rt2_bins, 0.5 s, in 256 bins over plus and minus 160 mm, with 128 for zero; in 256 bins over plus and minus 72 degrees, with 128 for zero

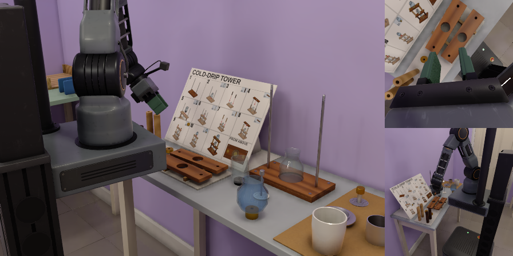R 310 175 204, 44 -46 -77, -58 -80 15, 37. Base. Camera -277 -985 588, 49 81 -33, 85 -52 -2

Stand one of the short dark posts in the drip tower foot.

0 104 180 126 122 115 115 156 128 128 128
